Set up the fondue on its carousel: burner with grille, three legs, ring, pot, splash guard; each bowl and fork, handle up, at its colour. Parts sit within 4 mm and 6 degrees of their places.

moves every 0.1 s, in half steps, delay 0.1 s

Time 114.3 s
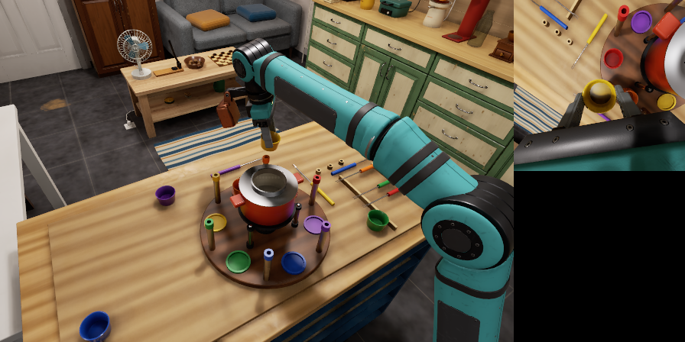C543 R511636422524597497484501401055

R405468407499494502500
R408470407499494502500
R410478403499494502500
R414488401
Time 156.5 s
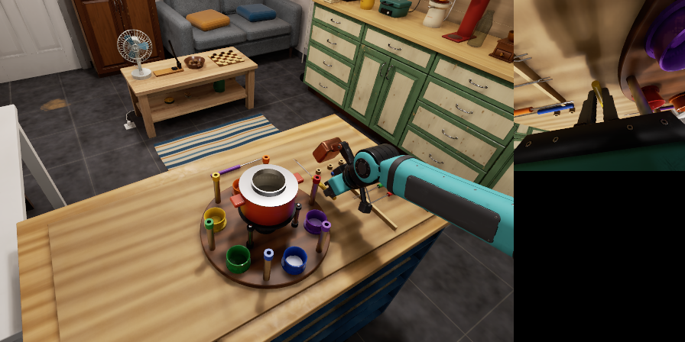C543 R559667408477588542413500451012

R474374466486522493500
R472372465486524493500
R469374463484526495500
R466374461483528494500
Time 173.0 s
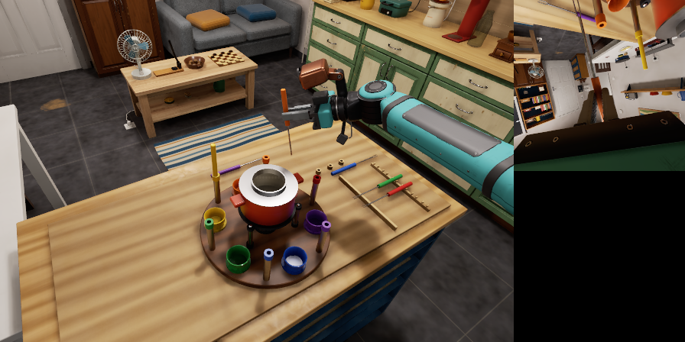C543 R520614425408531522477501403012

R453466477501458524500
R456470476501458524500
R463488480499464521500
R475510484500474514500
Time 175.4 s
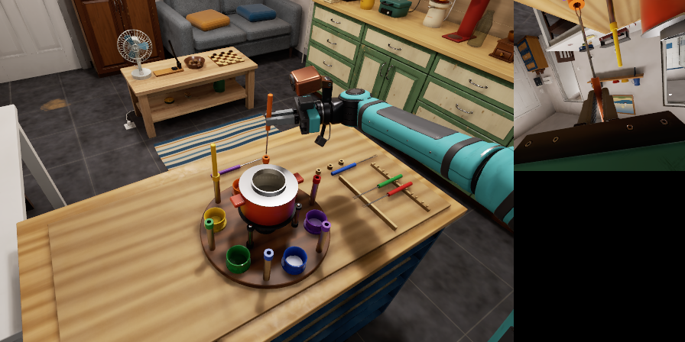C543 R510616421401514493507500400012

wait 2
R499520497
R499544497
R498570499
R500580500
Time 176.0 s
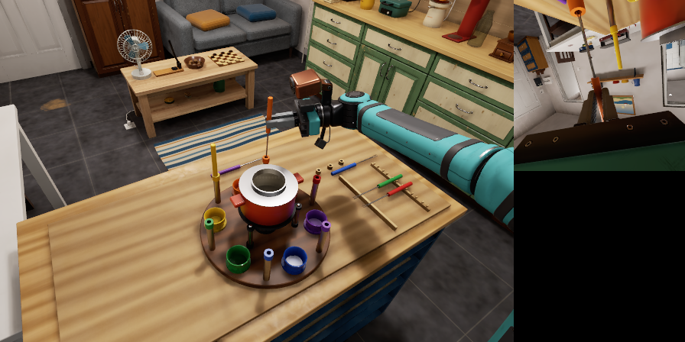C543 R510621421401514493507500400012

R501584498
R501582498
R501566498
R501548498
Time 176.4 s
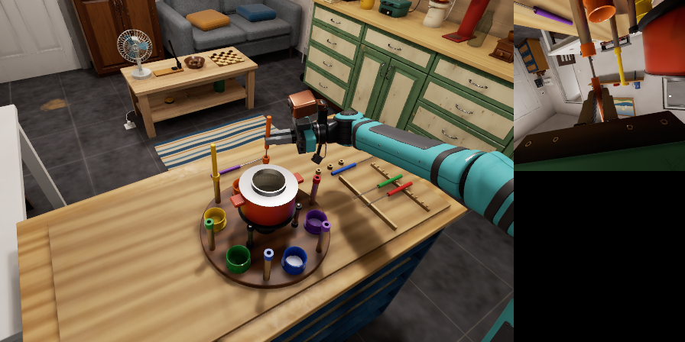C543 R510636421401514493507500400012

R501524496
hold
R499500497
hold
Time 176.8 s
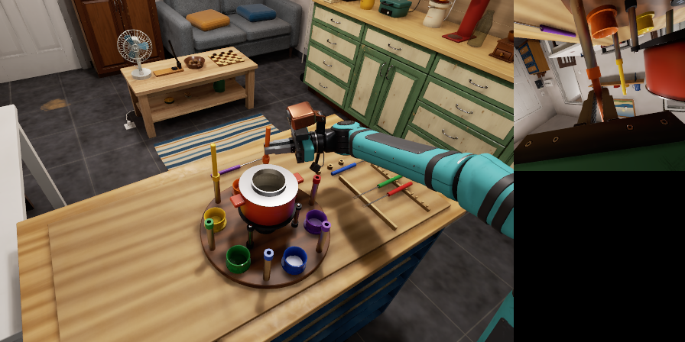C543 R510641421401514493508500400012

hold
R501498498500500500517
hold
hold
hold
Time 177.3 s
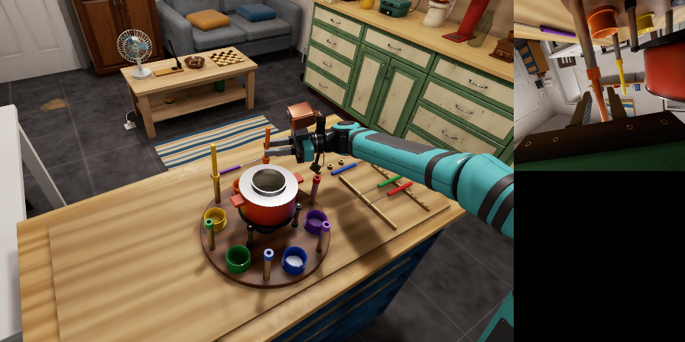C543 R510641421401514492508500400029

hold
hold
R522492500
R544486502501500498500
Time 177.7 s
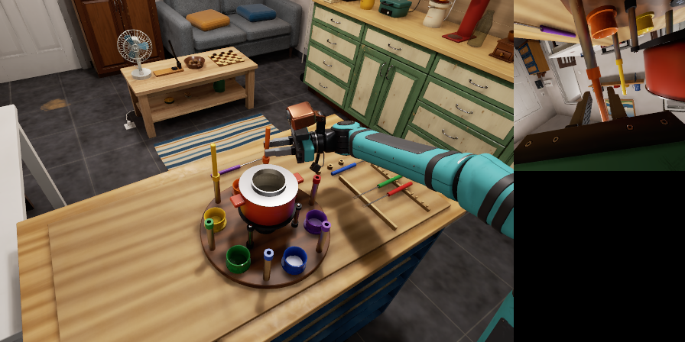C543 R511641421401514492508500400029

R572482504501500496500
R586484504501498491500
R596498503503494481500
R602512502505490470500
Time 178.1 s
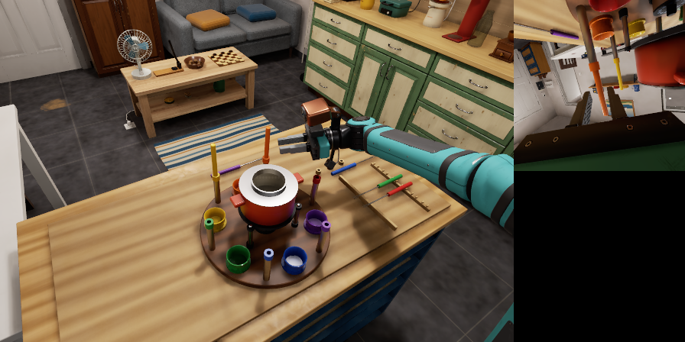C543 R525639422402519491509500400029

R603524500505486463500
R604530498506484458500
R602532497507484457500
R601532499508484455500
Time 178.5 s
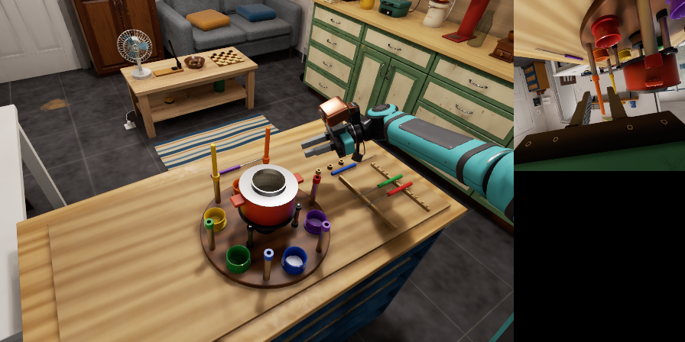C543 R543644422410541484517500402029

R601532499510484456500
R601532499512484455500
R601532499512484455500
R603530500512484455500
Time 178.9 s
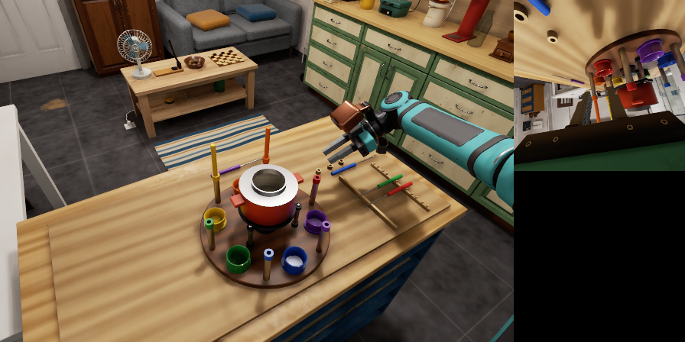C543 R561650422426564480526501404029

R604530501514484457500
R604530501514484457500
R604528501516484458500
R604528501516484458500
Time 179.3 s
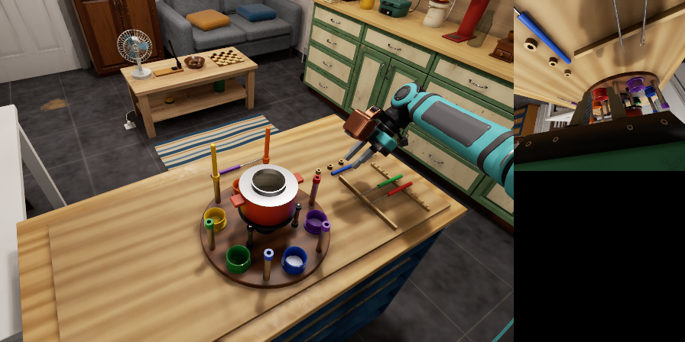C543 R579655422446582480535500406029

R603528503517484459500
R605528504519484460500
R600526503519484460500
R593524503520486463500
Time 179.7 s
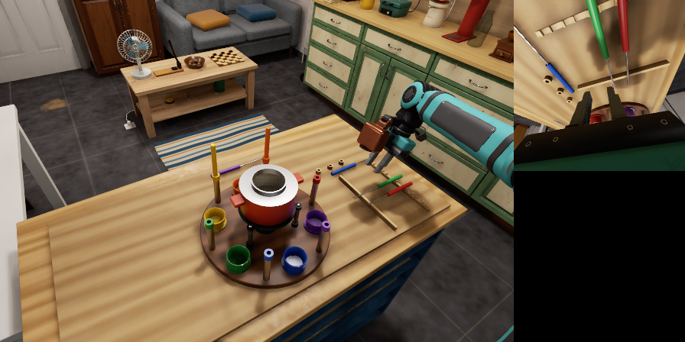C543 R599661423472595486545500411029

R574518503515488469500
R556512503511492479500
R531506501506496487500
R513502499504498493500
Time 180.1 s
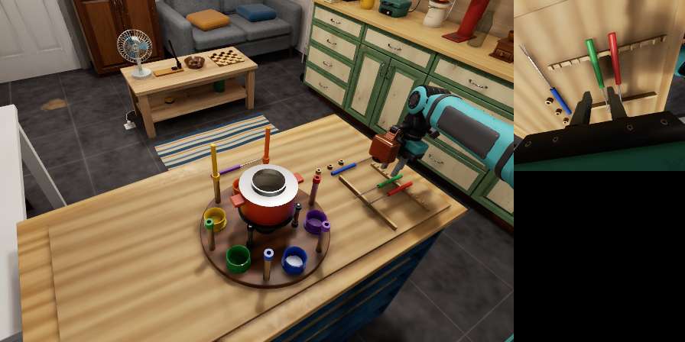C543 R608663424484598491549500413029

hold
hold
hold
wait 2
R499520497
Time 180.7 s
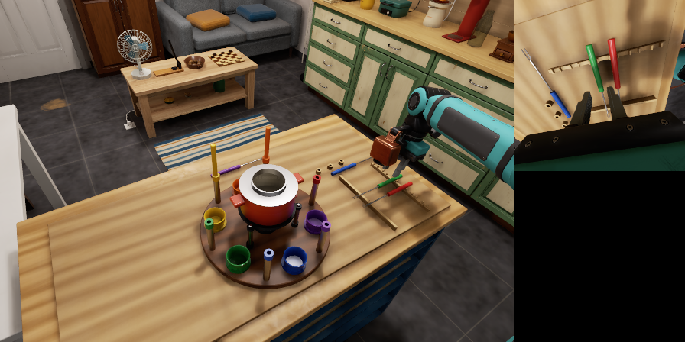C543 R609664423485599492549500413029

R499542497
R499562497
R499564497500498500500
R499550497
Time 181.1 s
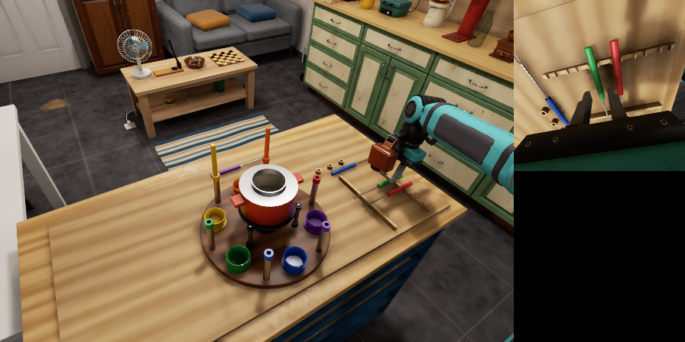C543 R609673423485598491549500413029

R499532497
R499512497
hold
hold
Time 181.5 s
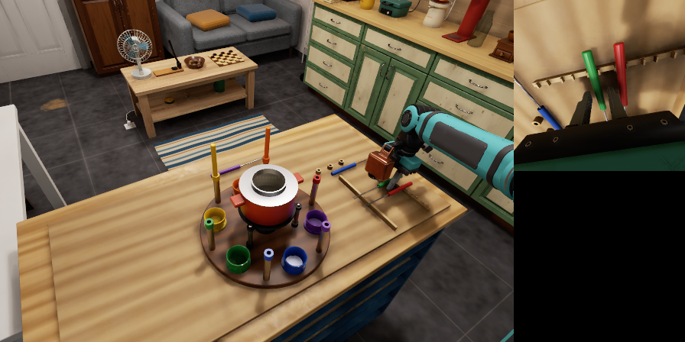C543 R609677423485598491550500413029

R499498497
hold
R499498497500500500471
hold
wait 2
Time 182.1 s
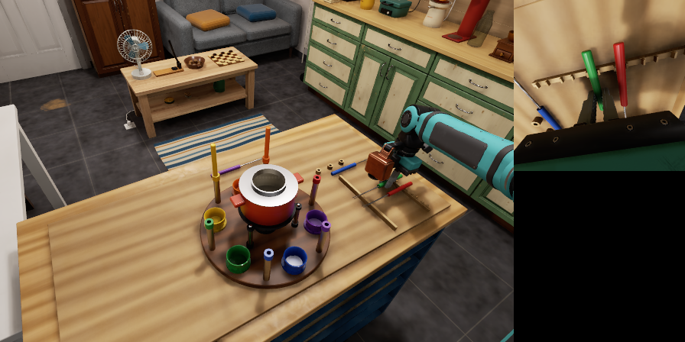C543 R609677423485598491550500413012

R499494497
R499474497
R497450491501500498500
R486426474503496495500
R473414454507490490500
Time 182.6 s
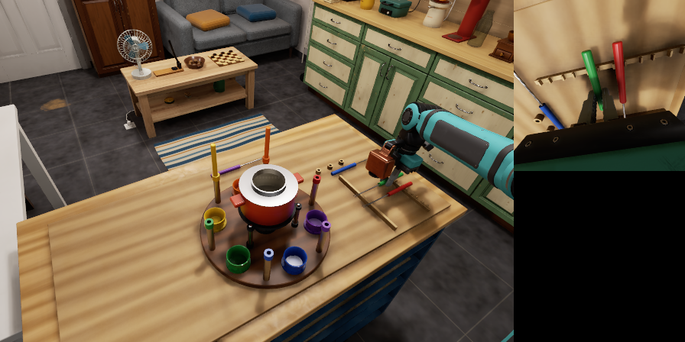C543 R608673423485599491550500413012

R460410433510486485500
R452408423512484482500
R445412419514484483500
R443414420515482481500
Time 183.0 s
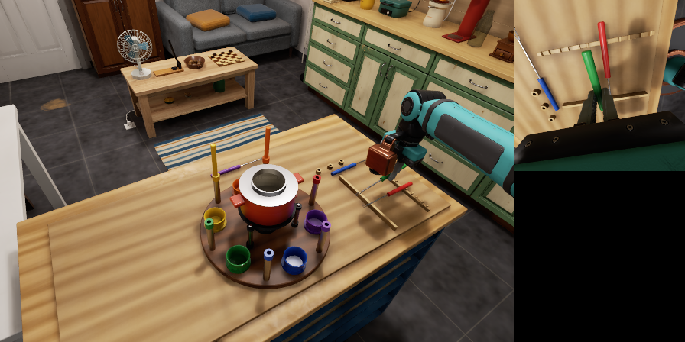C543 R601657412495600497557500418012

R438418419515482481500
R435420420516484479500
R430422424518484480500
R425426425520484480500
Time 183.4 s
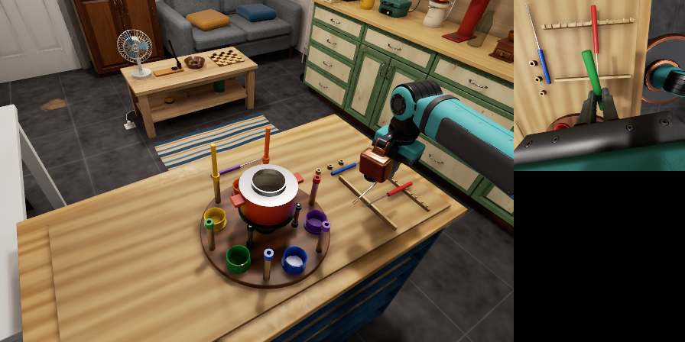C543 R590643398508600506565500424012

R421430427520484480500
R417434429520484480500
R412440433523486479500
R409446438523486479500
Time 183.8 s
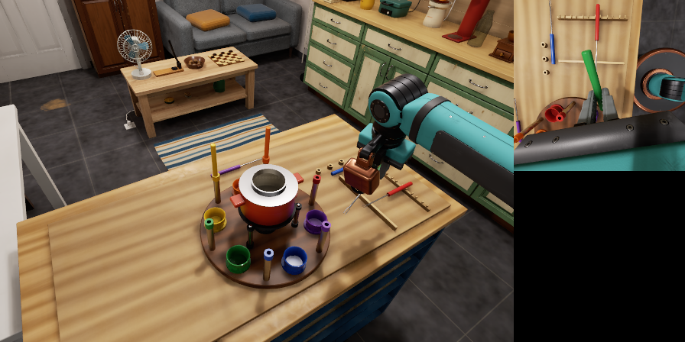C543 R576631386519596520572500431012

R403454444526488479500
R398460448526488479500
R392466453529490478500
R385472456529490478500
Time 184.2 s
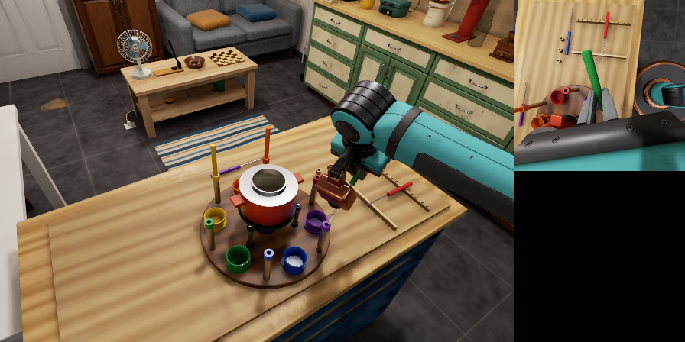C543 R558623376530588537577500436012

R383474460530490476500
R379478462531490477500
R379476466533490479500
R377476470533490479500
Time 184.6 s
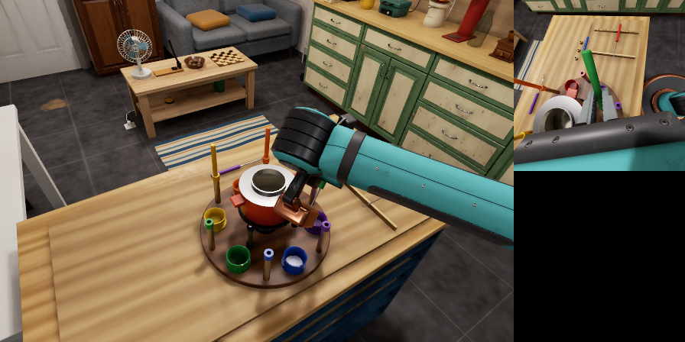C543 R537618370539574554581500441012

R376474474534490477500
R375474476534490477500
R374474480536490478500
R373472482536488478500
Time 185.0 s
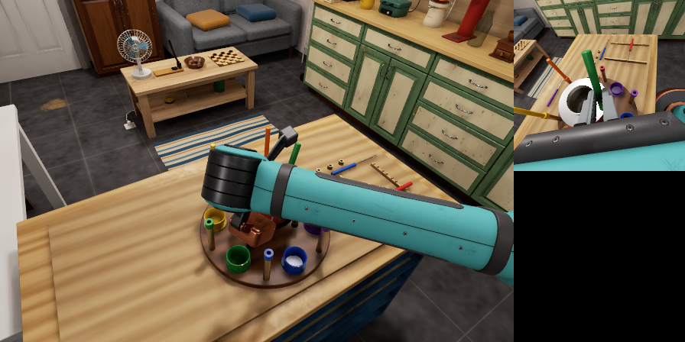C543 R515614365545556570584500446012

R373472486538488479500
R373472489538488479500
R378476492536488481500
R389482494533488483500
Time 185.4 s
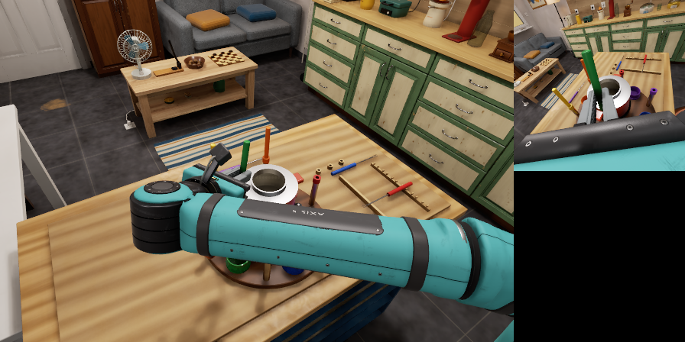C543 R492610363545533583588500452012

R418502497525492488500
R455524499516494494500
R483528501
R498516499
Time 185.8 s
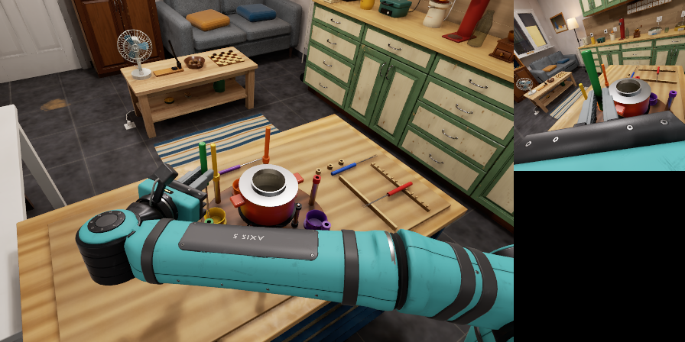C543 R478611363543517589590500456012

R503504499
hold
hold
hold
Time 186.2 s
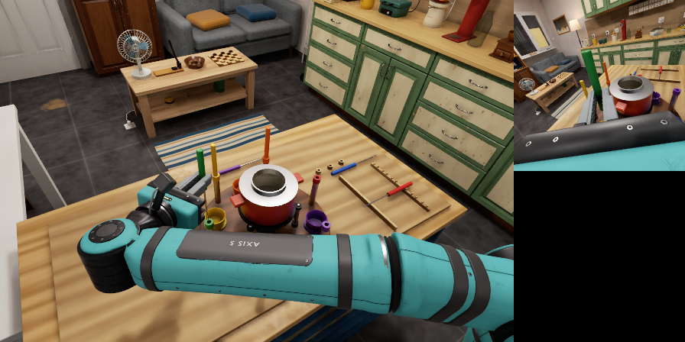C543 R477613363542517589590500457012

hold
hold
hold
R506496502
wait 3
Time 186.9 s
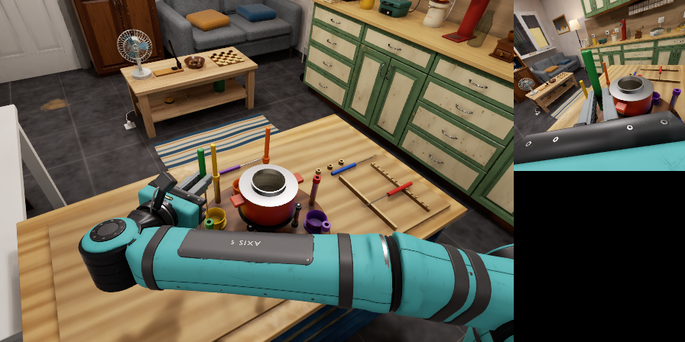C543 R478613363542517589590500457012

hold
R503500499
R504504501
R503508499
R503510499500502500500
R503510499
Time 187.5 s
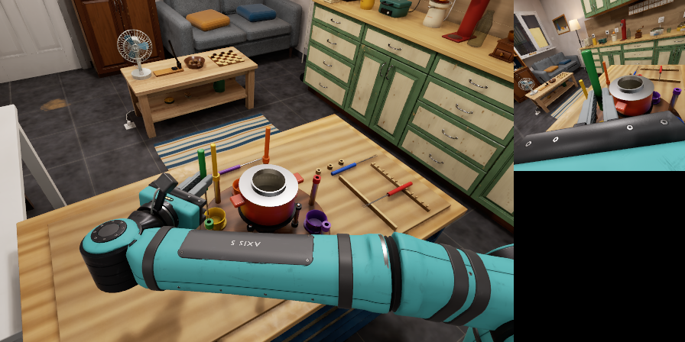C543 R478614363542517589590500457012

R503512499
R504510501
R504506498
R503502499
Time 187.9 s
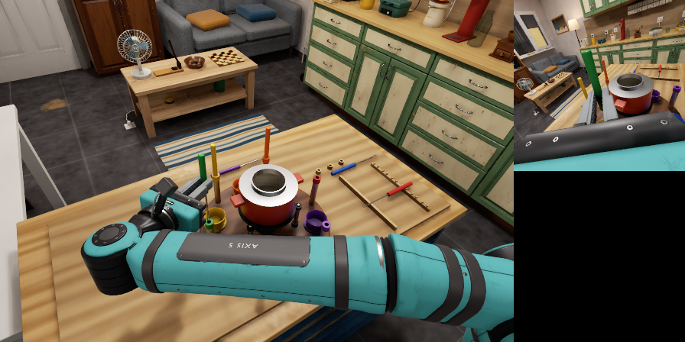C543 R478616363543517588590500456012

hold
hold
hold
R503518499
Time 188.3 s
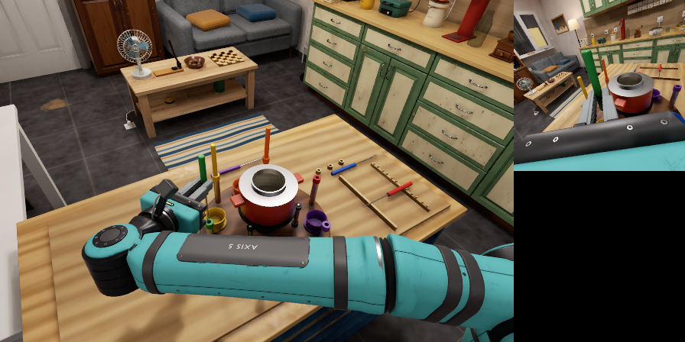C543 R478617363543517588590500456012

R503544499
R503568499
R503580499
R504584498
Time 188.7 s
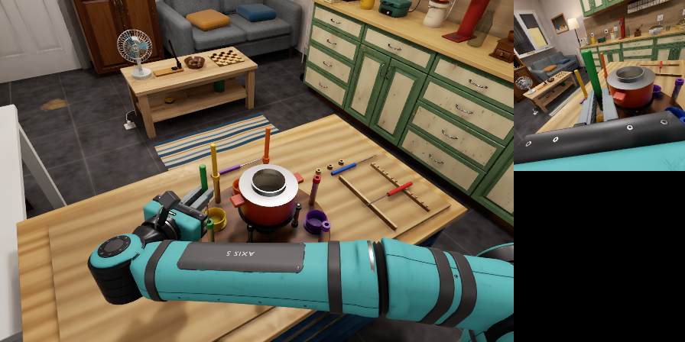C543 R478627363543517589590500456012

R503582499
R503566499
R504546501
R506524499
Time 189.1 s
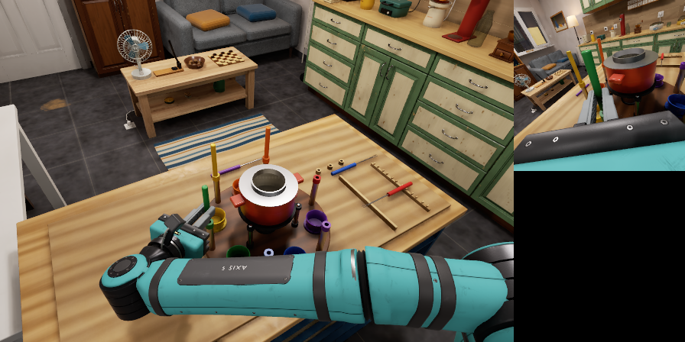C543 R478640363543517589590500456012

hold
hold
hold
R502496501500500500517
hold
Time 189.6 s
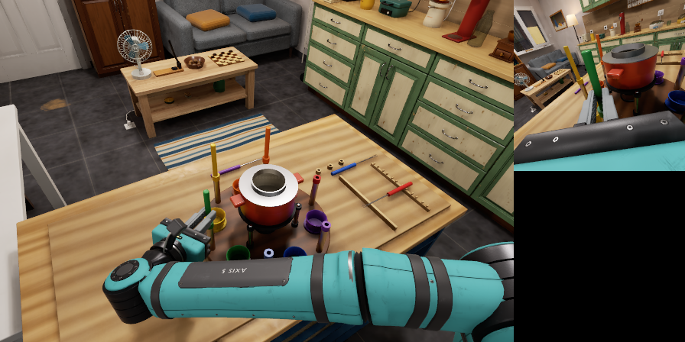C543 R478641363543517588590500456012

hold
hold
hold
hold
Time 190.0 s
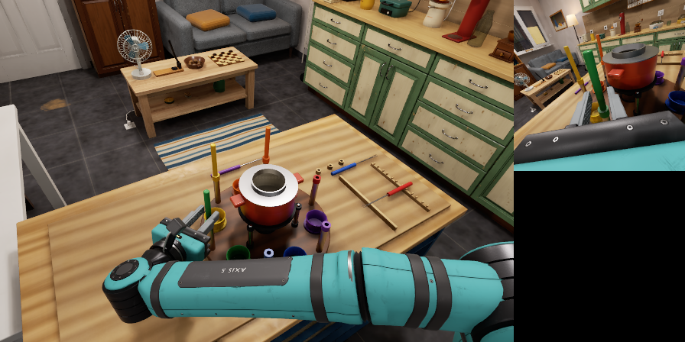C543 R478641363543517588590500456029

hold
hold
hold
hold
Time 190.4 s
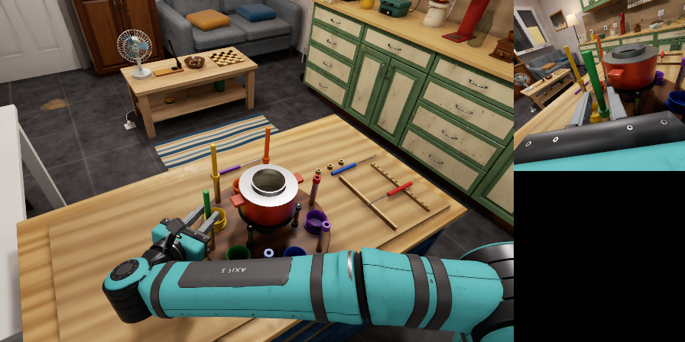C543 R478641363543517588590500456029

hold
hold
hold
hold
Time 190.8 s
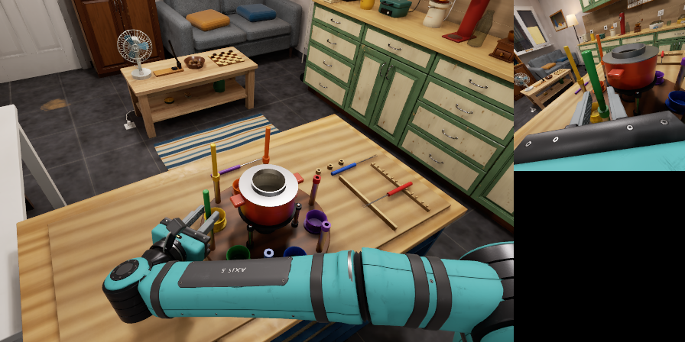C543 R478641363543517588590500456029

R493490478
R487482458
R488474437496502502500
R508468436488504507500
R547468457478508512500
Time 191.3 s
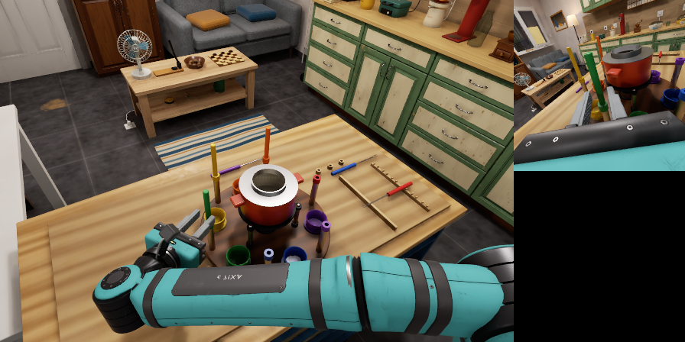C543 R476639356544519588590500456029

R587472483467512517500
R617476504462514521500
R624480511461514523500
R622480510461514523500
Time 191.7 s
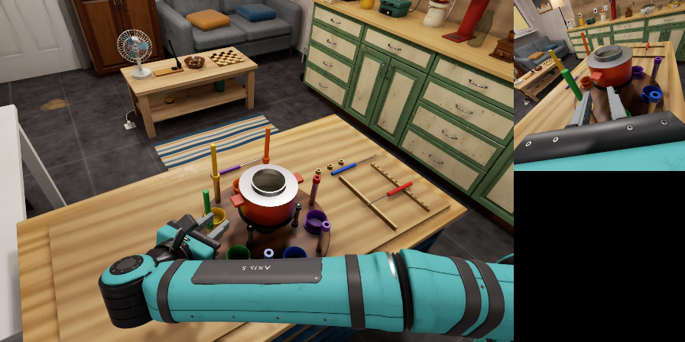C543 R490634353546539580586500450029

R621480512460514524500
R620482514460514524500
R621486516461514527500
R618492524463514528500
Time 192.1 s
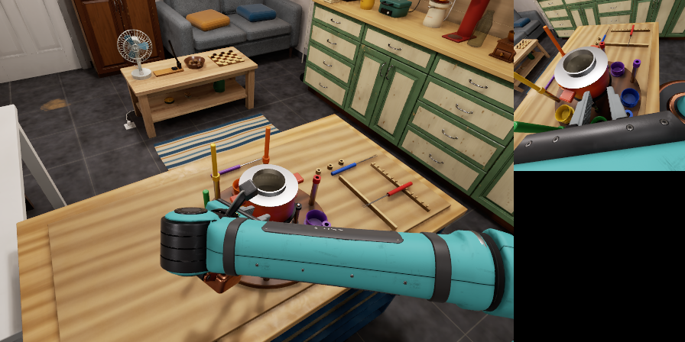C543 R511631355545563564582500443029

R615500532463514528500
R610510543465512528500
R606520550465512528500
R604526553467512529500
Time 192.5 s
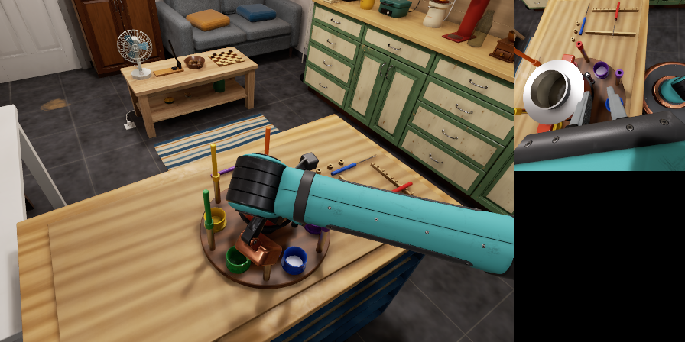C543 R531632361536582544577500436029

R601530554467512529500
R597530553469512530500
R593530556469510530500
R591530555470510528500
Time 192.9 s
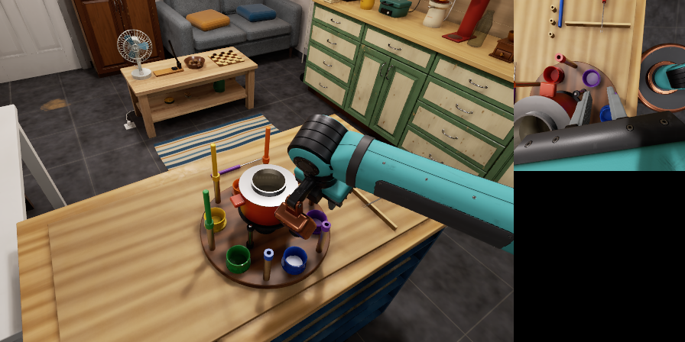C543 R549638370523594524572500431029

R588530555473510527500
R587530554473510527500
R585530556474510529500
R585530556474510529500
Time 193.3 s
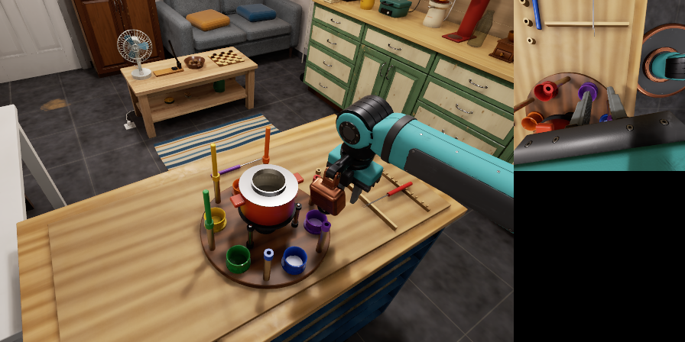C543 R564644380506600505568500427029

R587530557474512529500
R587530557473512530500
R589532561474512533500
R593532563474512533500
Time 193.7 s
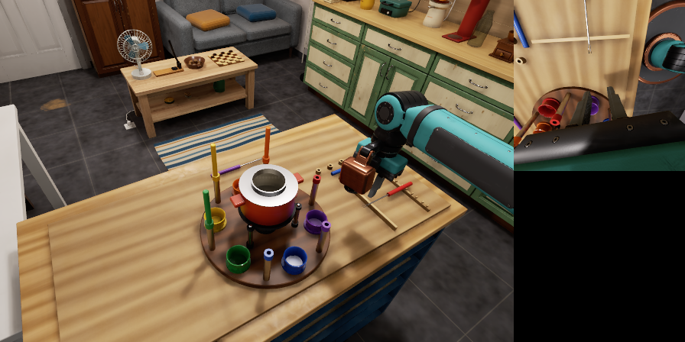C543 R579649390487598489563500422029

R595534567474512533500
R597532568473512535500
R597532568474512536500
R595530567474512536500
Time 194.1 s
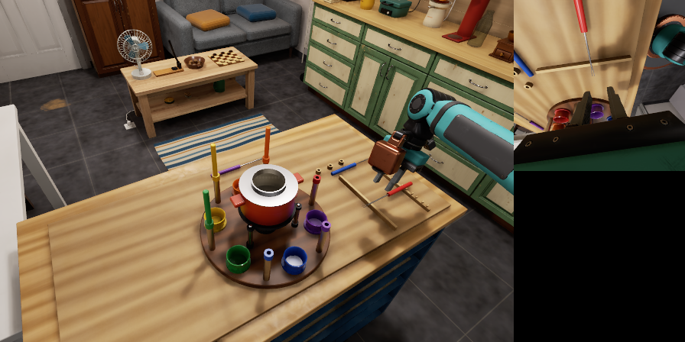C543 R596655402464590475557500418029

R593530563477510535500
R583526559478510534500
R568520546484508525500
R547514531488506518500
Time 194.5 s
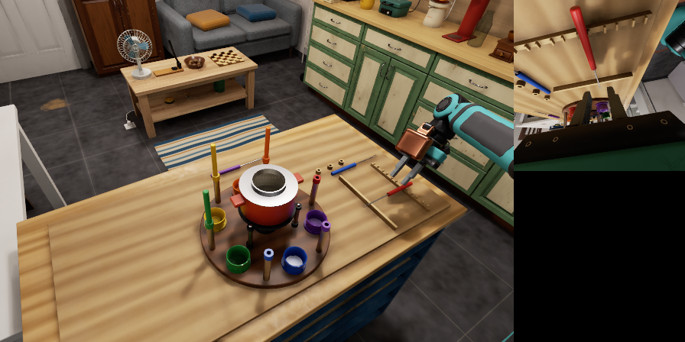C543 R612661413444576467551500414029

R526506515
hold
R502498501500500500500
hold
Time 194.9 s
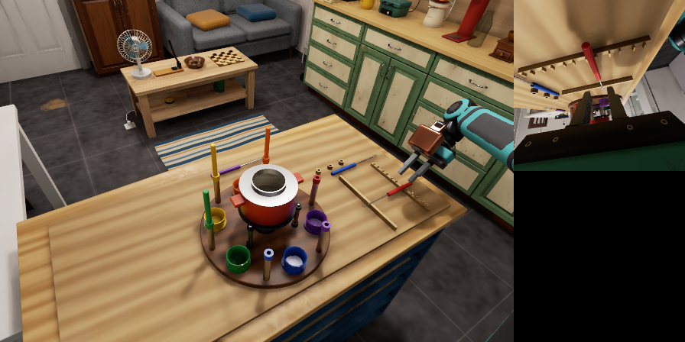C543 R617662416439571465550500413029

hold
hold
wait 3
R496498495
hold
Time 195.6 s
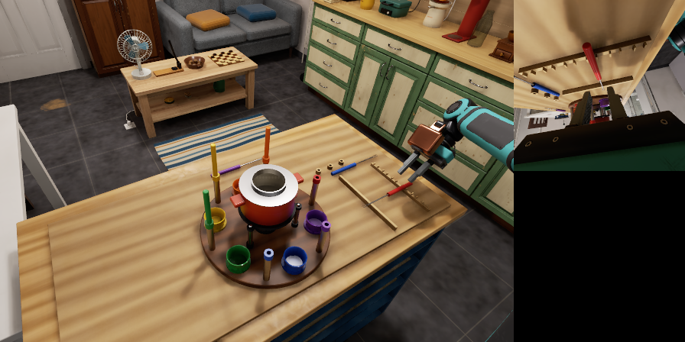C543 R617662417439571465550500413029

hold
hold
R498518496
R498542496
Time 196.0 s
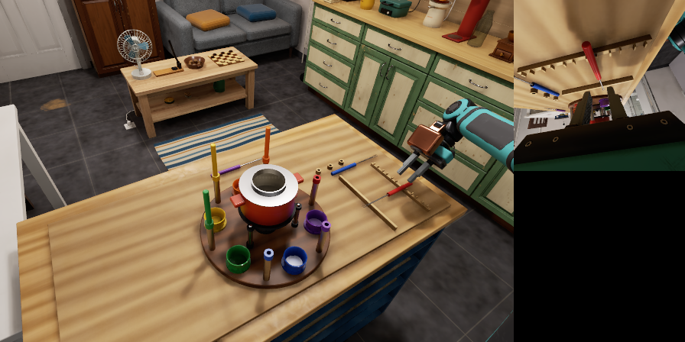C543 R616663416439571465550500413029

R497562498
R498566499
R499550497
R499532497
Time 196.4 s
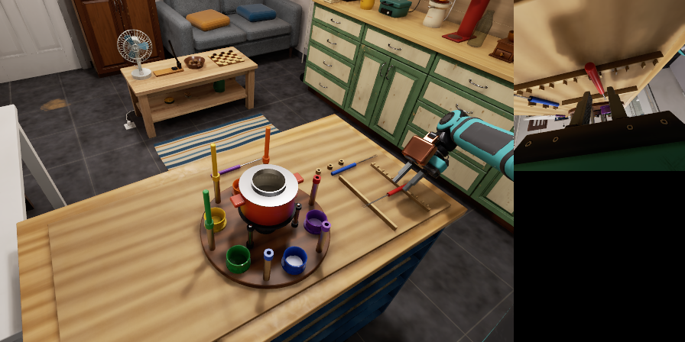C543 R616674416438571465550500413029

R499512497
R499504497
hold
hold
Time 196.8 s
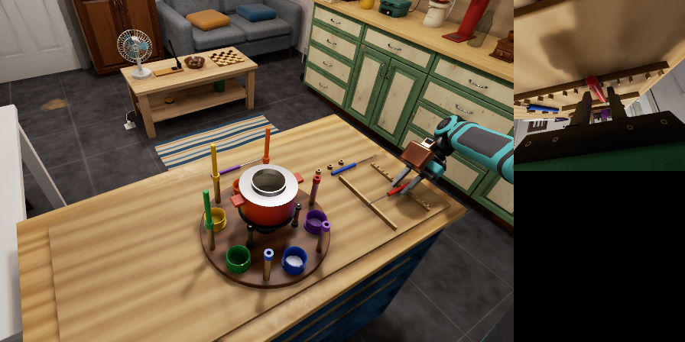C543 R616676416439571465550500413029

hold
R499498497500500500471
hold
hold
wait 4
